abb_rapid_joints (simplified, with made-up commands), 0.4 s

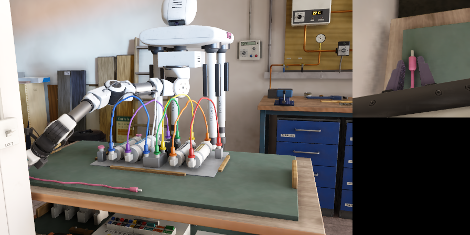R joints 36 94 -123 42 -111 72 98, 922 -374 31, 11 -72 -69, -99 -15 0, 26. Torso joints 669. Base. Camera 1785 527 429, -93 -32 -18, -32 95 -2
MoveAbsJ [35.5,93.6,-123.1,41.7,-111.0,71.7,98.5], v10, fine, tool0;
g_MoveTo 26.2;
Set_torso [669.1];
Set_base [0.0,0.0,0.0];

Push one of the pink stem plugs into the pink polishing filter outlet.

MoveAbsJ [35.7,93.7,-123.1,42.1,-111.1,71.8,98.7], v10, fine, tool0;
g_MoveTo 0.2;
